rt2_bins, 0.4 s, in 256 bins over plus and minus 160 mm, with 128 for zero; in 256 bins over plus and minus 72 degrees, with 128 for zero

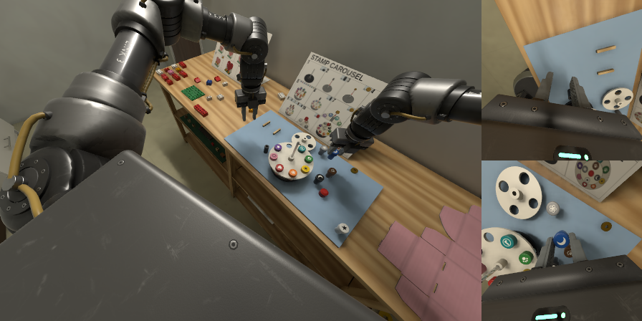R 617 -68 108, 18 8 -98, 42 -91 0, 29. L 580 295 135, 0 0 -100, 70 -71 0, 34. Camera 110 38 598, 47 30 -83, 54 -84 0

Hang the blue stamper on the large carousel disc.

0 112 193 159 128 128 157 199 128 128 128 128 128 128 177
